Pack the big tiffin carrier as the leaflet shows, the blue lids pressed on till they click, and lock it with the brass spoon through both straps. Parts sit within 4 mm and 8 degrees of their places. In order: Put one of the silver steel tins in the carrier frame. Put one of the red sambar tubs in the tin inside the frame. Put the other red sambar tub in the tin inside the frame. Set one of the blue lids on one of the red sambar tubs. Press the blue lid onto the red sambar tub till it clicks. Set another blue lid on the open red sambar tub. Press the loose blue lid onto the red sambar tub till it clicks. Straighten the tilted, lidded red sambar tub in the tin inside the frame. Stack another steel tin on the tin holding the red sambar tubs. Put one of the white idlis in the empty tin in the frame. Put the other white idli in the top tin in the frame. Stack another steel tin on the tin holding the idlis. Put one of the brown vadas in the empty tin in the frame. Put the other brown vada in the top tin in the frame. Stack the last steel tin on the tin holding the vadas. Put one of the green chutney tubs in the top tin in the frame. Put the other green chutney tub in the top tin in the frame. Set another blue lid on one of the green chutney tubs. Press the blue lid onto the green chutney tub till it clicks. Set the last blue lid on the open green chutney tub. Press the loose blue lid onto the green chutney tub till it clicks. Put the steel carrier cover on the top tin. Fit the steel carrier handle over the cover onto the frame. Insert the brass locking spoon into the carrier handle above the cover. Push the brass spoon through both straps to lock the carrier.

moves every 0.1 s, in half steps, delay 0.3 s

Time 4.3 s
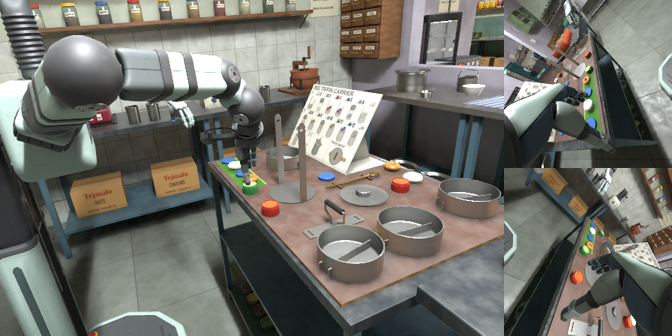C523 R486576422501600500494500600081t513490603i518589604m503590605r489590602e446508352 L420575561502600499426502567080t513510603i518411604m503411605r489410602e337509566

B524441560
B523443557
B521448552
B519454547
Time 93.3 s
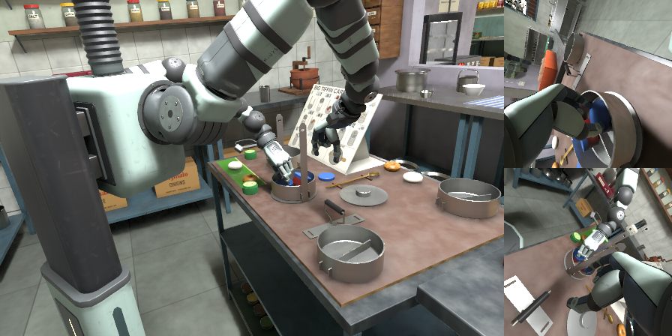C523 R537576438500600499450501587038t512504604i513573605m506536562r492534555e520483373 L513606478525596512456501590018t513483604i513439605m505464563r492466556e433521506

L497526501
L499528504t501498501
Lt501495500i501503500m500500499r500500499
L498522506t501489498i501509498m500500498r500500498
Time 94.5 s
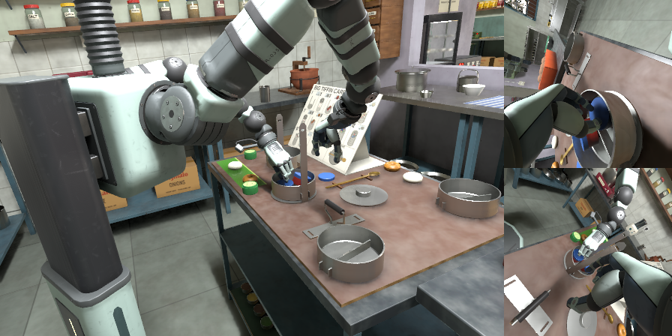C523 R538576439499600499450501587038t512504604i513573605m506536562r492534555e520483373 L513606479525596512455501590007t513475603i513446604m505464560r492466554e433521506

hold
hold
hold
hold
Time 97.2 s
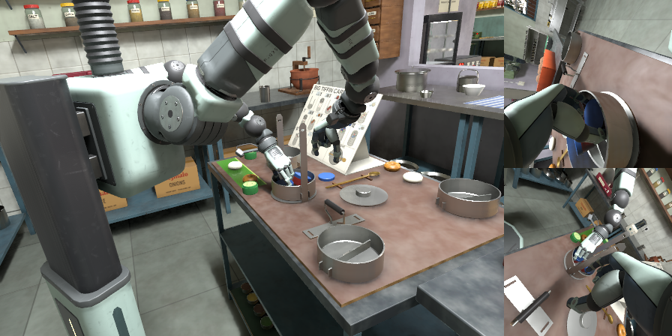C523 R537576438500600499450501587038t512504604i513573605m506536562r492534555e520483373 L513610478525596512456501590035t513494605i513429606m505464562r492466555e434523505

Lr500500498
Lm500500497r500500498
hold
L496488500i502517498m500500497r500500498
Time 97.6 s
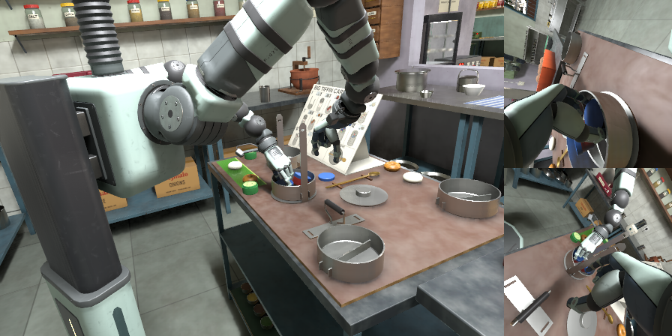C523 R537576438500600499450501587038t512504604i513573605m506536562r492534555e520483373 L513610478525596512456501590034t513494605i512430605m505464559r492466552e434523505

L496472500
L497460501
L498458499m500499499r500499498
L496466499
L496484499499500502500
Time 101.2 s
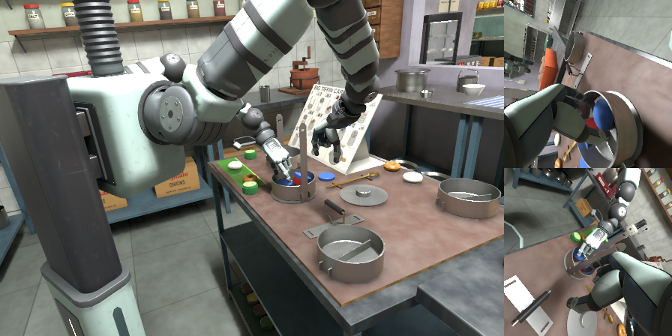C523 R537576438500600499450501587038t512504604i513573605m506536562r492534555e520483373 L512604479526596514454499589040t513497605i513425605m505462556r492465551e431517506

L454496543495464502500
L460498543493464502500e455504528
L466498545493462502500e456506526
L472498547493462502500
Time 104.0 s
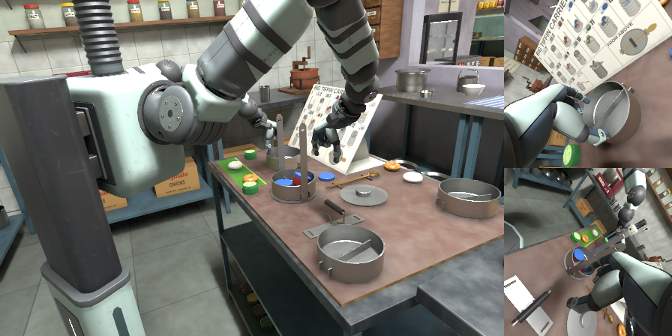C523 R537576438500600499450501587038t512504604i513573605m506536562r492534555e520483373 L512598538511599510432515428040t513497605i513425605m505463562r492466555e427524511

hold
hold
hold
Li500499500
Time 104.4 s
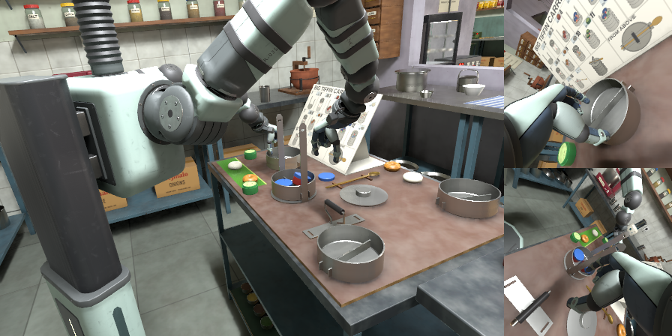C523 R537576438500600499450501587038t512504604i513573605m506536562r492534555e520483373 L513601539511599510435515426040t513497605i513425605m505463562r492466555e428526511

Lt500503500i501495500m500499509
Lt500508500i504490500m499491527
Lt500512499i505489499m499467540
Lt500511499i505491499m500450533
Lm501460516
Lm501475502
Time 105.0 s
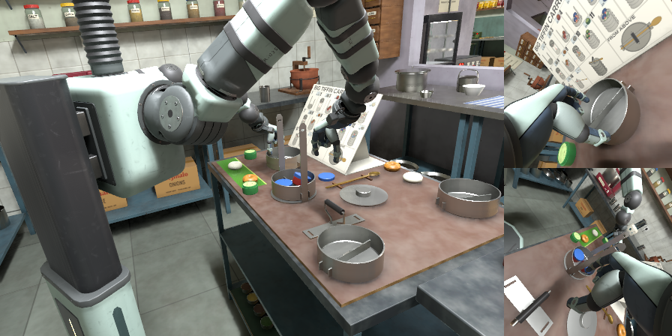C523 R537576438500600499450501587038t512504604i513573605m506536562r492534555e520483373 L513601539511599510434515426046t513500605i514420606m505463573r492466555e428526511

Lm501490499
hold
hold
hold
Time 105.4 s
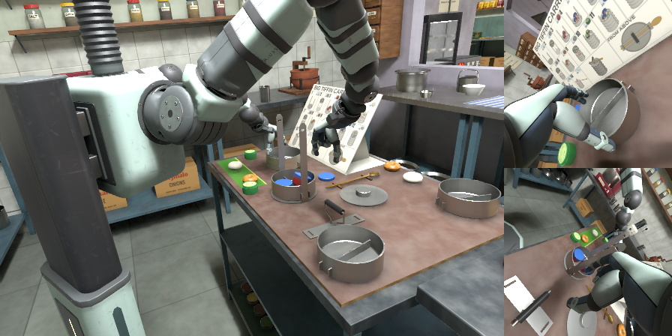C523 R537576438500600499450501587038t512504604i513573605m506536562r492534555e520483373 L513601539511599510434515426080t513510603i519411604m505416606r492466555e428526511

L503508499500494500500
L509518499500490500500
L508526496500492500500
L503532497500494500500
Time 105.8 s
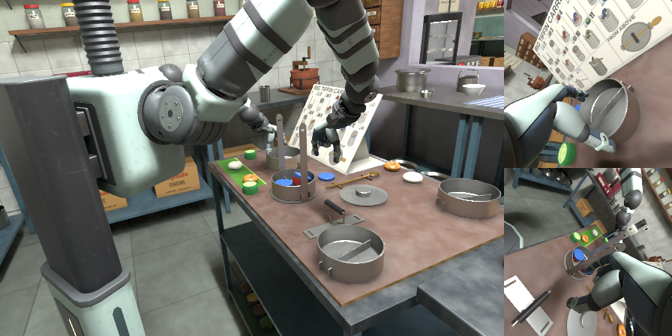C523 R537576438500600499450501587038t512504604i513573605m506536562r492534555e520483373 L513601539511599510435515426080t513511603i519411604m505411605r492466555e428526511

L500538500500496500500
L498542499e507540492
Re505506498 L496540499
L496534499
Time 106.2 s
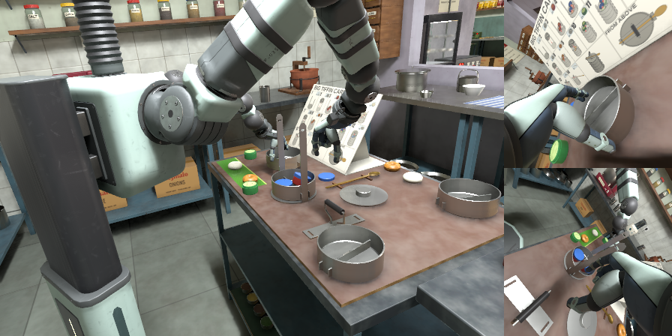C523 R537576438500600499450501587038t512504604i513573605m506536562r492534555e520483373 L515608538510599510439515422080t513511603i519411604m505411605r492466555e433531507

L498518499
hold
hold
Lt500495501i501502500m500502500
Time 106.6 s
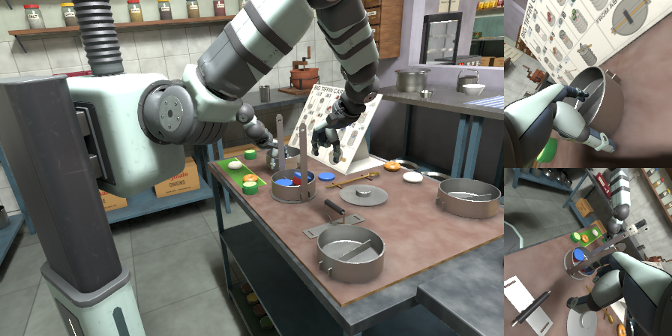C523 R537576438500600499450501587038t512504604i513573605m506536562r492534555e520483372 L515616538510599510440514422080t513511603i519411604m505411605r492466555e434538506

Li501505501m500505500
Lt500496501i500505501m500505500
Li500506500m500505500
Li500505500m500505500
Li500504500m500505500
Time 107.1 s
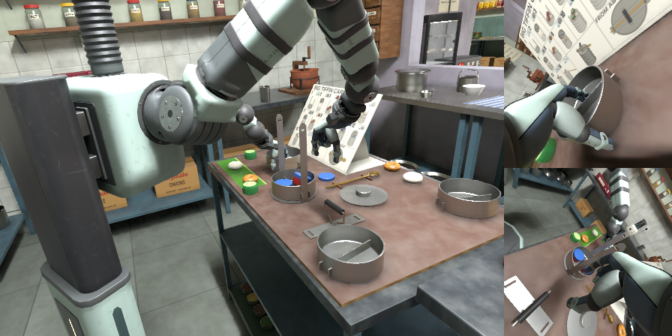C523 R537576438500600499450501587038t512504604i513573605m506536562r492534555e520483372 L515616539510599510440515422080t513507604i520414605m505413605r492466555e434538506

Li500501500m500505500
Lm500505500
Lt500497501i500501500m500501500
Lt500478502i499510501m500509500r500500499
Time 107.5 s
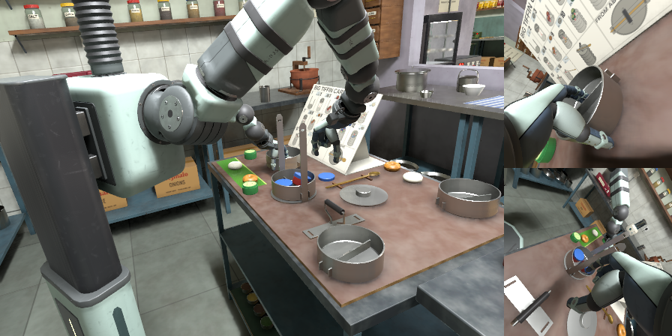C523 R537576438500600499450501587038t512504604i513573605m506536562r492534555e520483372 L515616539510599511440515422074t513507604i520420605m505420605r492466555e434538506

L496500499t501458498i499520500m500518498r500500498
Lt503447491i498528498m500526495
Li498528498m499527495r500500498
Lt503451490i498529498m499528494r500500498
Lr500500498
Lr500500498
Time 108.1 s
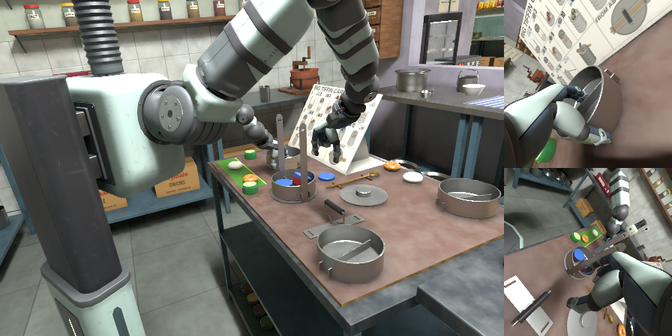C523 R537576438500600499450501587038t512504604i513573605m506536562r492534555e520483372 L515616538510599511440515422067t513500605i520421605m505421605r492466554e434538506

hold
Lr500500498
hold
R494500500t500499500i499502500
R476508506501504496500t500496500i499505500 Lt502451490r500499498
R456516515501506492500t500495500i500506500
R433526524502506488500
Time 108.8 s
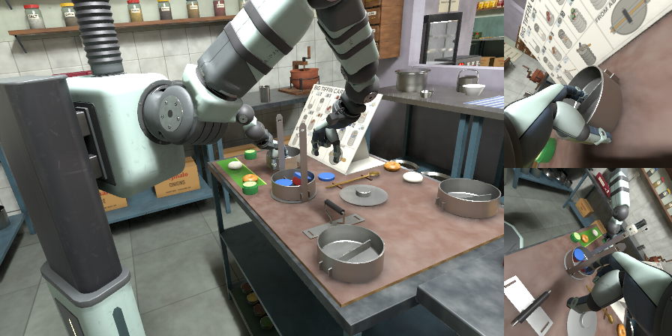C523 R537576438500600499450501587038t512504604i513573605m506536562r492534555e520483372 L515616539510599510440514422066t513500605i520422605m505421605r492466550e434538506

R418534531503508486500
R421538545504510484500 Lr500499499
R431538558505512481500
R449536573504514478500
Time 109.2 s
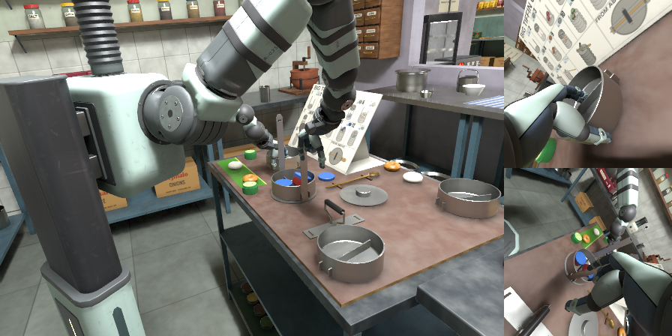C523 R526581442506600500454503589045t512500604i513579605m506536562r492534555e519482374 L515616538510599510440514422066t513500605i520422605m505421605r492465548e434538506

R462532584503514475500
R473528588504516474500
R484524588504518472500
R499518577502518471500
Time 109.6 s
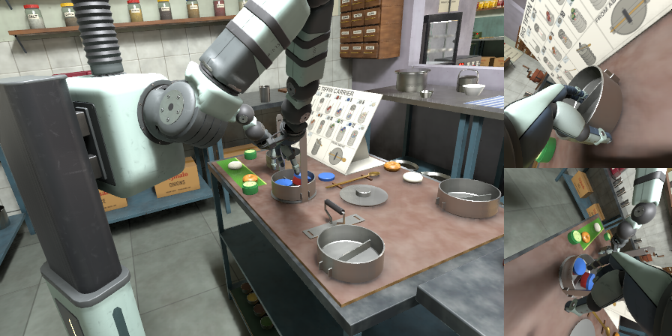C523 R514589456521598501463507593046t512499604i513579605m506536562r492534555e520481391 L515616538510599510440514422066t513500605i520422605m505421605r492464547e434538506

R513516567500516470500
R536518556502516473500
R553522546500514477500
R555522531499508485500
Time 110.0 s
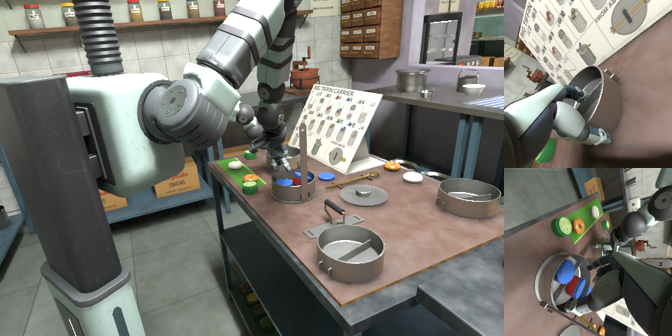C523 R512594472539592499476511596046t512499604i513579605m506536562r492534555e511482420 L515616538510599510440514422066t513500605i520422605m505422605r492464547e434538506

R544520519501504492500
R527512508
hold
hold
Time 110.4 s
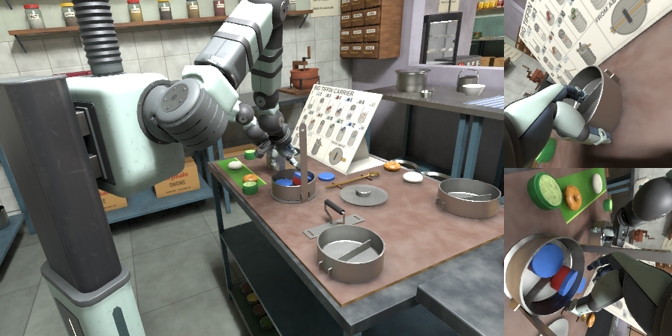C523 R524599483554584494487515598046t512499604i513579605m506536562r492534555e504488433 L515616539510599510440514422066t513500605i520422605m505422605r492464547e434538506

hold
R502510501e515516501
R506524502502500501500e519528505
R507528503503500503500
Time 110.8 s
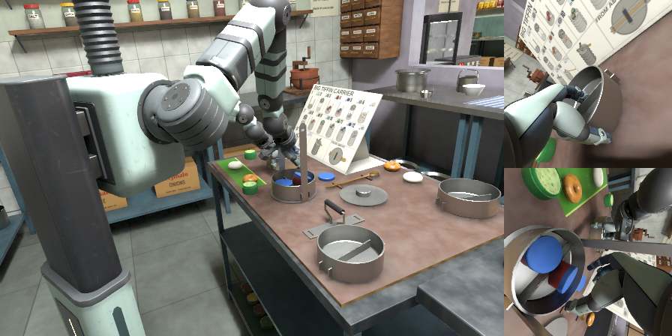C523 R526600484554584495488514598046t512499604i513579605m506536562r492534555e506490434 L515616539510599510440514422066t513500605i520422605m505422605r492464547e434538506

R506528502504500501500
R504526501
R500522500500500500500
R498512499 Lt501451490r500499500
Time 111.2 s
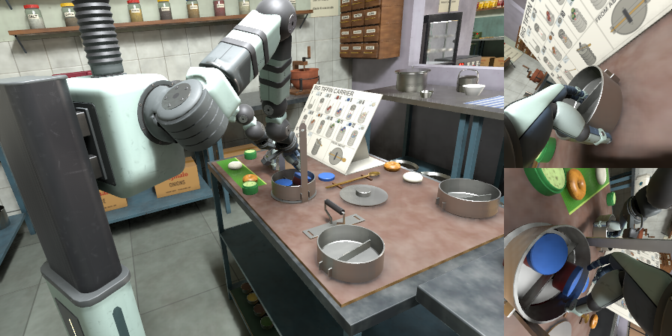C523 R527604484554584495488513598046t512499604i513579605m506536562r492534555e509494435 L515616539510599510440514422066t513500605i520422605m505422605r492464547e434538506

hold
hold
Rt500503500i500498500
Rt500506500i500495500
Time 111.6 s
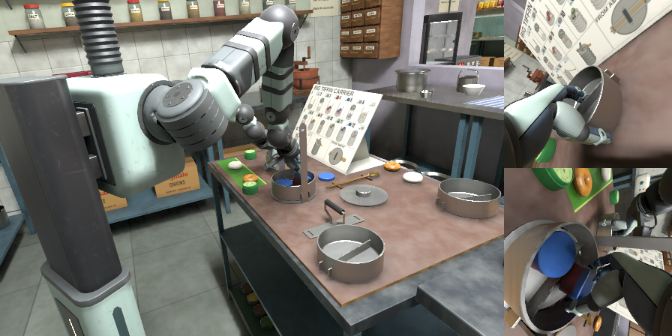C523 R528609485553584496488512598046t512499604i513579605m506536562r492534555e510498436 L515616539510599510440514422066t513500605i520422605m505422605r492464547e434538506

Ri500495500
Rt500505500i500495500
Rt500504500i500495500
Rt500504500i500495500
Rt500501500i500499500
Rt500505500i500494500m500500499
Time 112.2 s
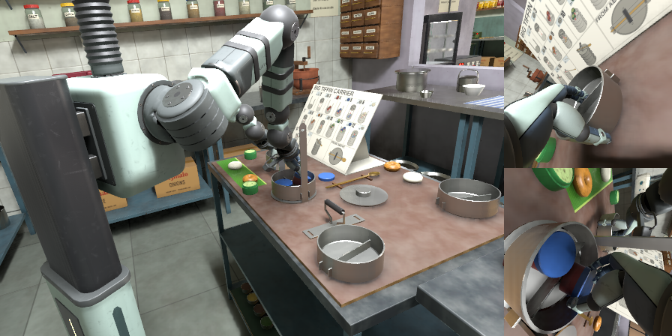C523 R528609485553584496488512598037t512505604i513573605m506536562r492534555e510498436 L515616539510599510440514422066t512500605i520422605m505422605r492463547e434538506

Rt501512500i501487500m500500498r500500498
Rt501518498i501482498m500500497
Rm500500497r500500498
Rt501519498i501482498m500500497r500500498
Rm500500497r500500498
Rr500500498
Rm500500497r500500498
hold
Rm500500497r500500498
R498490499
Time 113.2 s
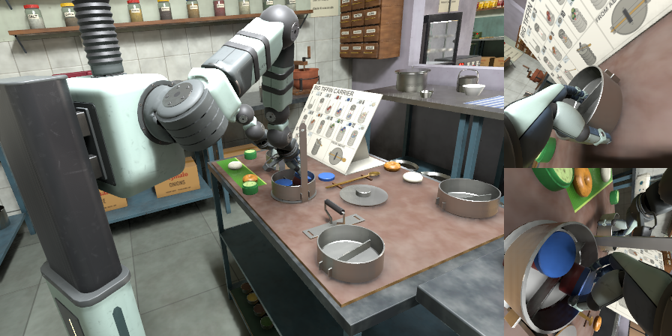C523 R528609485553584496488512598033t512508604i512570605m506536556r492534551e510498436 L515616539510599510440514422066t512500605i520422605m505422605r492463547e434538506

R496480499501500498500
R496482500502500494500m500501499r500501498
R496490500504500491500
R496494499506502483500 Lt503452491m500527495
R496492499508502478500
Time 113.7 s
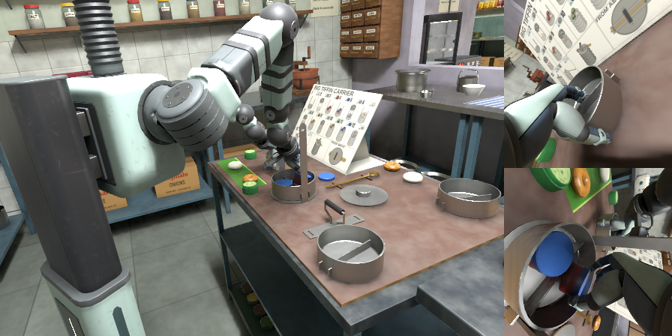C523 R528607485554584496488512599033t512508604i512571605m506536554r492534549e509496436 L515616539510599510440514422066t512500605i520422605m505422605r492463547e434538506

R494492498511500472500t501518498m500501500r500501499
R493492495511500470500
R493492497511500470500
R494492498509500469500
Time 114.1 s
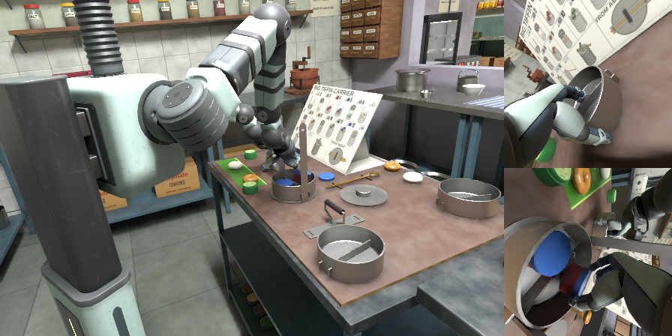C523 R528605485563578500490509599033t512508604i512571605m506537553r492535547e505497439 L515616539510599510440514422066t512500605i520422605m505422605r492463547e434538506

R494494498507500475500
R496494499507500481500e494540521
hold
R499498497
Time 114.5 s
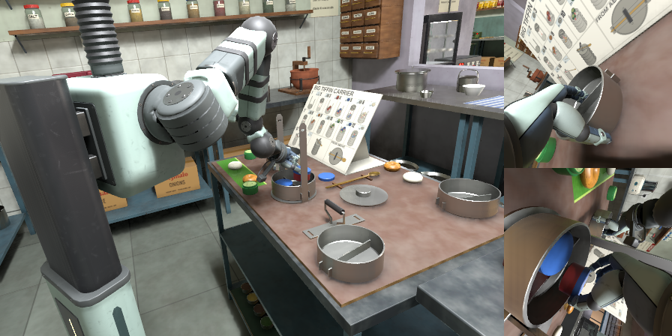C523 R527603485579561506490503599034t512508604i512570605m506538553r492536546e498503448 L515616539510599510440515422066t513500605i520422605m506422605r492463547e434538506

hold
R496498499501500498500
hold
hold
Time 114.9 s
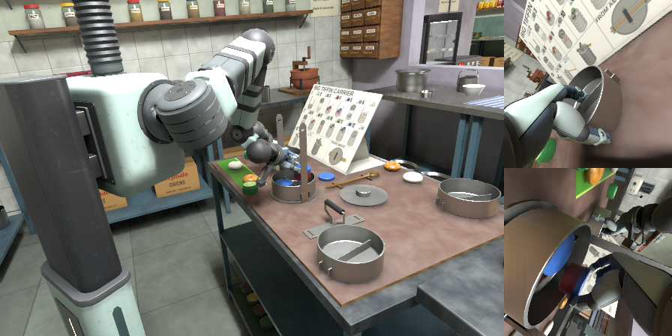C523 R527603485583555508490501600034t512508604i512570605m506538553r492536546e497508450 L515616539510599510440515422066t512500605i520422605m506422605r492463547e434538506

hold
hold
R497514497
R498528495
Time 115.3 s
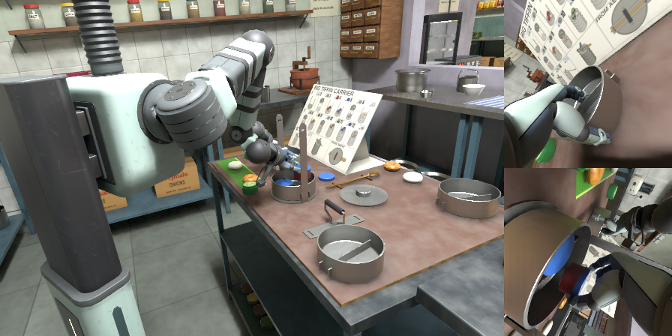C523 R527602485584554508490500600034t512508604i512570605m506538553r492536546e497509451 L515616539510599510440514422066t513500605i520422605m506422605r492463547e434538506

R498530495
R498526495
R497522497
R496520499
